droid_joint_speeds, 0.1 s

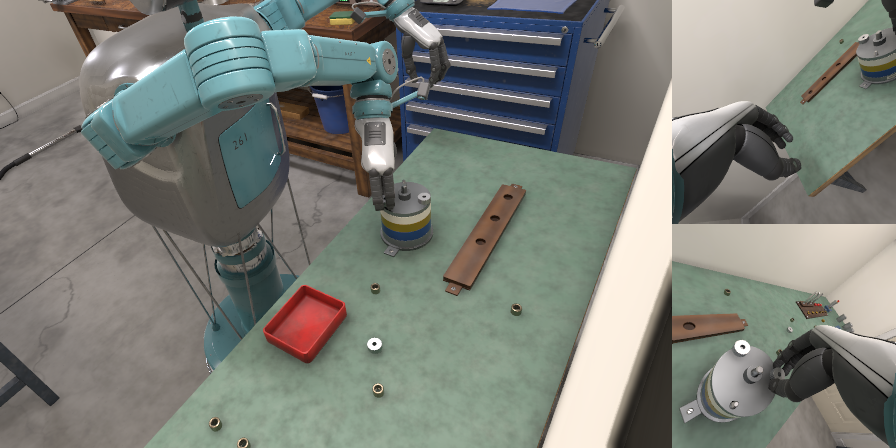R joints 129 8 -118 98 100 -99 154, 487 -108 104, 0 0 -100, 26 -97 0, 15, tips 15 31 124, 24 61 125, 7 61 125. L joints 120 66 -91 130 77 -74 53, 468 225 169, 0 0 -100, -97 25 0, 27, tips 15 -26 125, 23 -68 126, 6 -68 126. Torso joints 235. Base. Camera 722 -700 606, -38 66 -65, 91 39 -14

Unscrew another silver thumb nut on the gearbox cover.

[0.18, 0.56, -0.04, 1.01, -1.08, 0.77, -1.33, 1.00, 0.000, 0.000, 0.000, 0.000, 0.000, 0.000, 0.000, 0.000, 0.000, -0.01, 0.01, 0.00, 0.01, -0.01, 0.01, 0.00, 0.72, 0.000, 0.000, 0.000, 0.000, 0.000, 0.000, 0.000, 0.000, 0.000, 0.003, 0.000, 0.000, 0.00]
